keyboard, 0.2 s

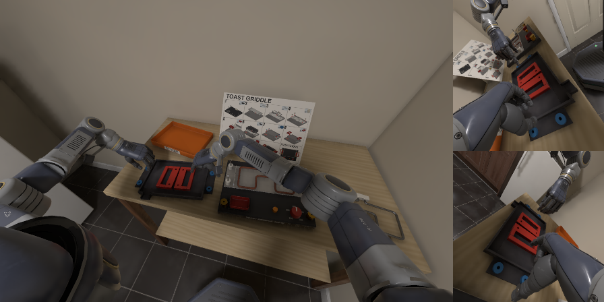R -91 558 420, 1 100 7, -98 0 19, 72, tips 15 -12 123, 15 106 124, 6 44 74, -10 40 69, -21 39 61. L -359 556 448, 1 100 7, -100 1 2, 21, tips 15 -29 124, 21 -65 126, 4 -65 126, -12 -66 122, -28 -67 109. Base. Camera 627, 0 71 70, 100 0 0

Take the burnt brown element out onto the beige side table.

R> d1 r8 x11 thumb 0 13 2 index 0 -13 2 ring 0 1 0 little -1 0 -1
